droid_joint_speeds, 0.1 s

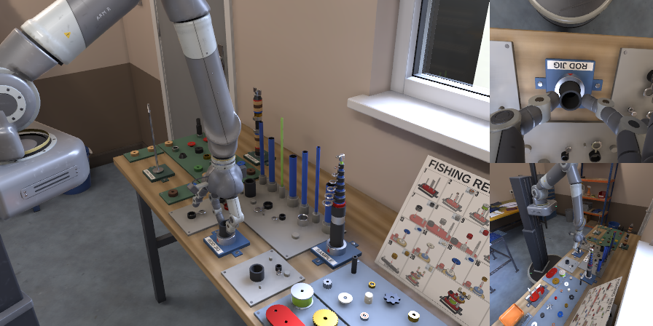R joints 21 51 -3 118 18 15 -118, 462 -158 67, 0 5 -100, 33 94 5, 30, tips 0 -29 176, 30 114 166, 0 24 177, -30 114 166. Torso joints 894. Base. Camera -266 -850 763, 68 57 -46, 63 -78 -4

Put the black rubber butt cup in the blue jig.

[0.04, 0.19, 0.05, -0.10, 0.02, -0.11, 0.02, 0.83, 0.000, 0.000, 0.000, 0.000, 0.000, 0.000, 0.000, 0.000, 0.000, 0.000, 0.000, 0.000, -0.001, 0.000, 0.000, 0.00]
